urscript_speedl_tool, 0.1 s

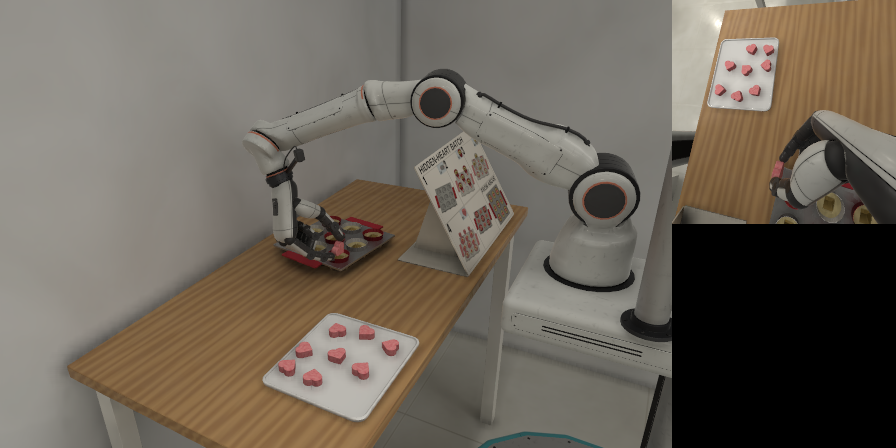R -33 587 1156, 77 62 15, -46 70 -54, 16, tips 21 40 177, 21 92 178, 9 62 97, -15 58 86, -31 57 79. Base. Camera 1558, -2 42 91, 100 4 0

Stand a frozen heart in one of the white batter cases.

speedl(in_tool([-0.132, -0.145, 0.055, -0.74, 0.20, -0.70]), a=5)
rq_move(253)
set_thumb([0.000, 0.000, 0.000])
set_index([0.000, 0.000, 0.000])
set_middle([0.000, 0.000, 0.000])
set_ring([0.000, 0.000, 0.000])
set_little([0.000, 0.000, 0.000])
set_base([0.000, 0.000, 0.00])
